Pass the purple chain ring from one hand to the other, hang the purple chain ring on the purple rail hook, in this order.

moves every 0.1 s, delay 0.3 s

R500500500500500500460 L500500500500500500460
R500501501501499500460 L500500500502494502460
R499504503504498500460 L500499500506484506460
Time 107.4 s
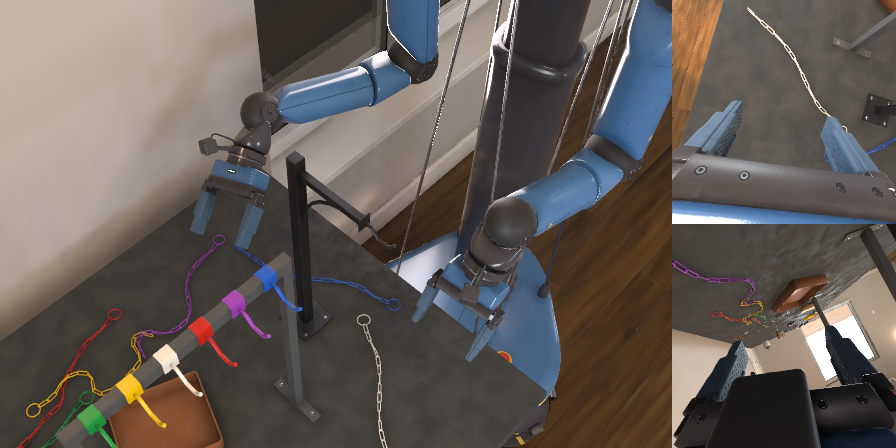C553 R449785459468551421581472449094e537759546 L543788412464588468423491563094e619760484

R498509507508496500500 L500499500511473510500
R496514512511494500500 L500500500515465513460
R495519515514492500460 L500500500517460515460
R495523517515491499471 L500500500517458515460
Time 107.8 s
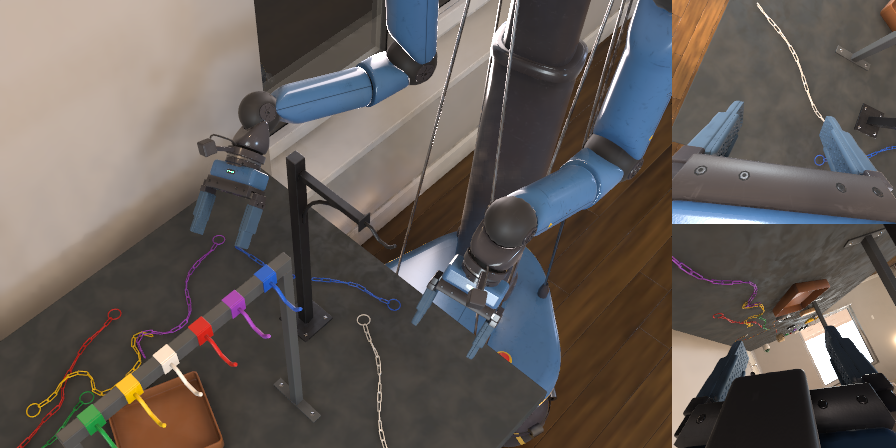C553 R449787460470555422583475450086e536759545 L543788412464588468414482548083e619760484

R494525519515491499500 L500500500517458515460
R493525521516492500500 L500500500517458515460
R493524521516492500500 L500499500517458515470
R493523520516491500500 L500499500517459515500
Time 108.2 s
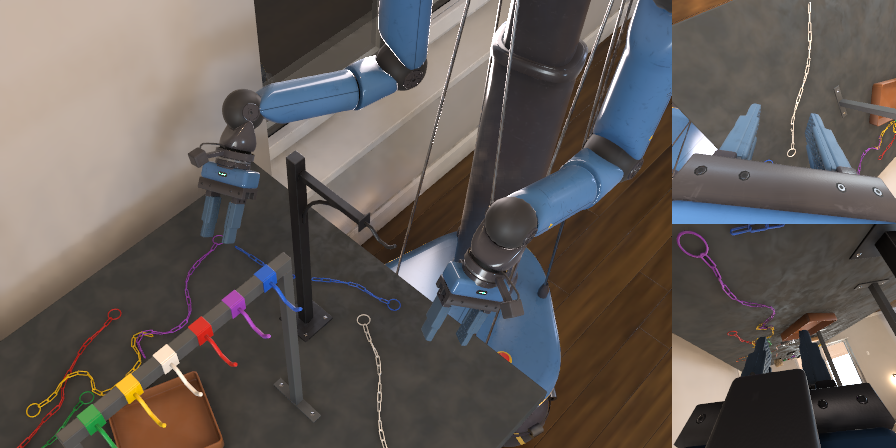C553 R447796467479570432588484456035e532760542 L543788412464588468411458483047e619760484

R494520518516491500500 L500500500517459515500
R495517515515491500500 L500500500517458515500
R497514513514492499500 L500500500517458515500
R497511511513493500500 L500500500517458516500
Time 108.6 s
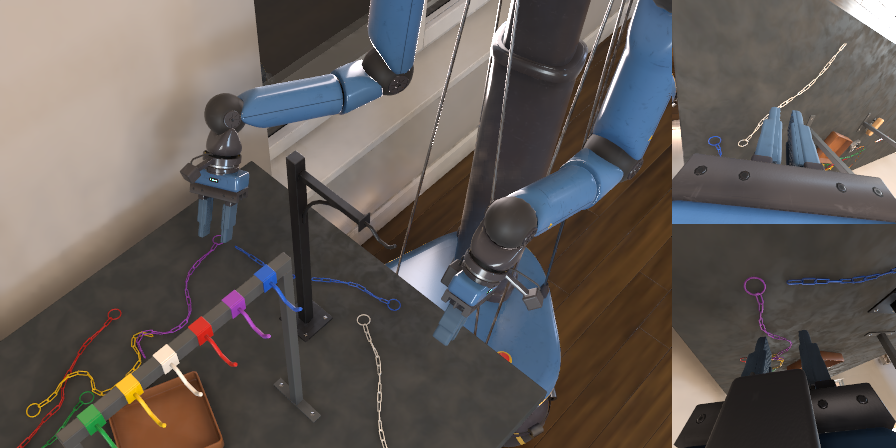C553 R443807476487585448594494466035e525760539 L543788412464588468453453425010e619760484

R498508508510495500500 L500500500515463514500
R499505505507497500500 L501499500512471510500
R500501502504498500500 L500499501507482506500
L500500501503493503500
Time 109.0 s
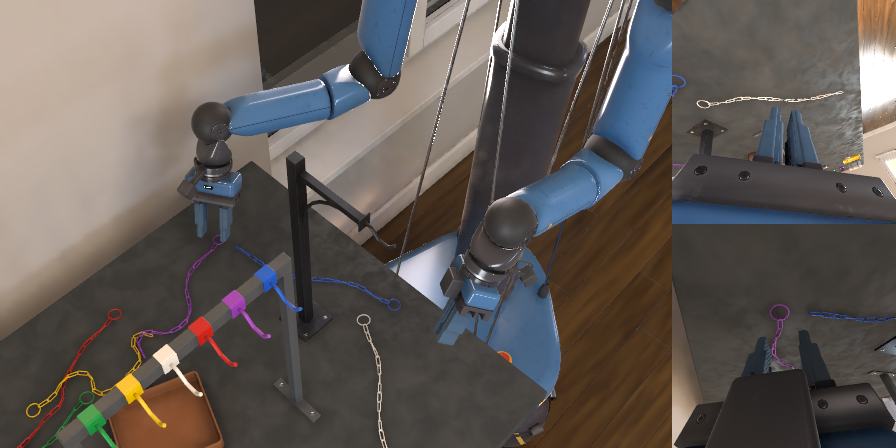C553 R442813481493594466597499477035e519759536 L543788412464588468518473406010e619760484

R500500500 L500500500
hold
hold
R500501500
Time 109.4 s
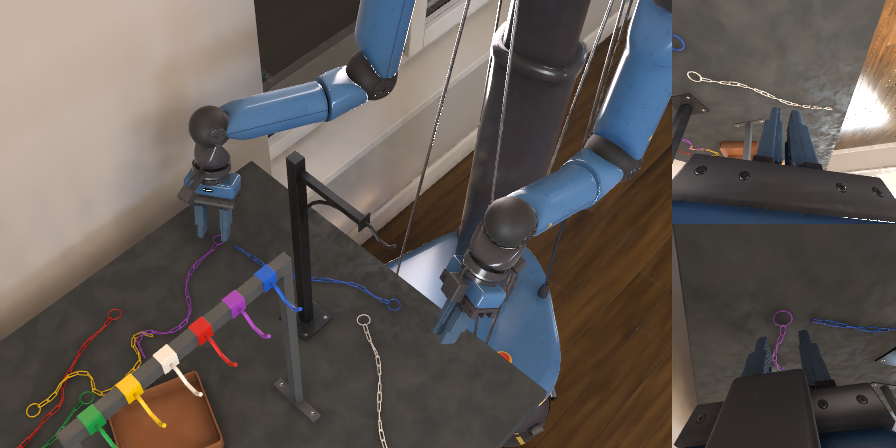C553 R442813482494595470598500479035e517759535 L543788412464588468541484410010e619760484

R500503500
R501505500
R501505501499499500500
R501505501
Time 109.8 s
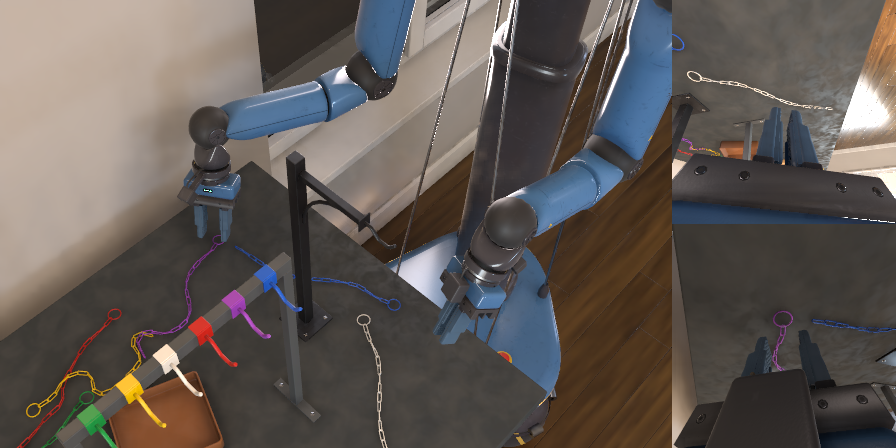C553 R442814482494595470598500479035e517759535 L543788412464588468541484410010e619760484

R500505500
R500506500
R501506500
R501505500500499500500
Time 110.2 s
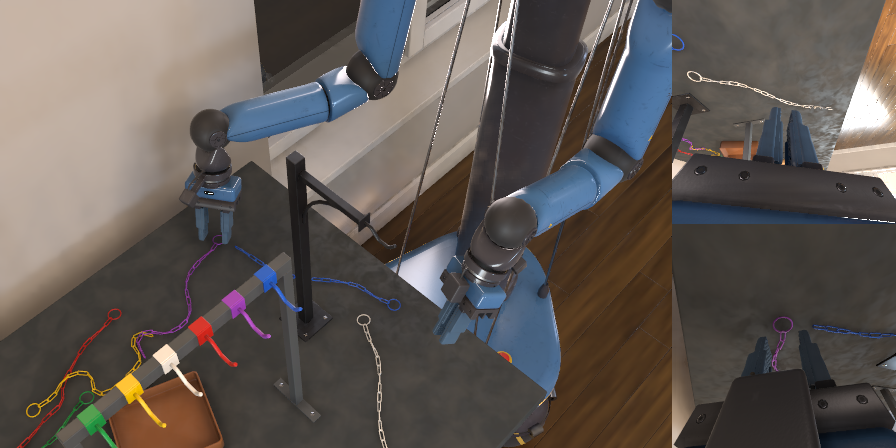C553 R442816482494595469598500480035e518759535 L543788412464588468541484410010e619760484

R500504500
R500504500
R500505500
R500504500
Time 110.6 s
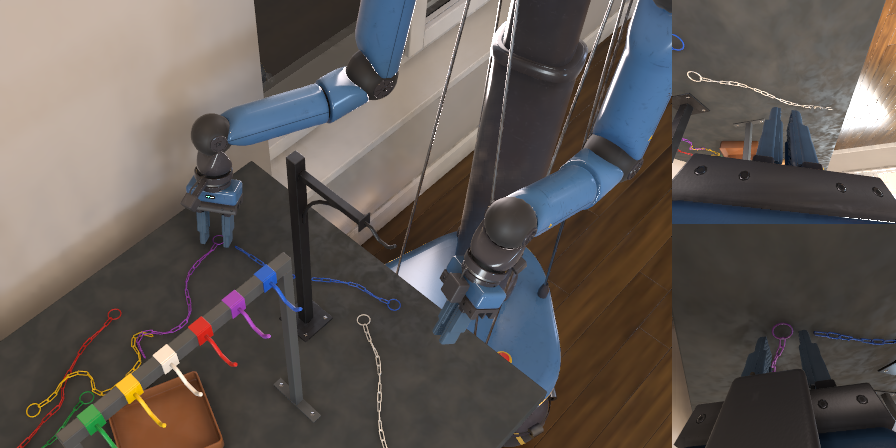C553 R442819482494595469598500481035e518759535 L543788412464588468541484410010e619760484

R500504500
R500500500
hold
hold
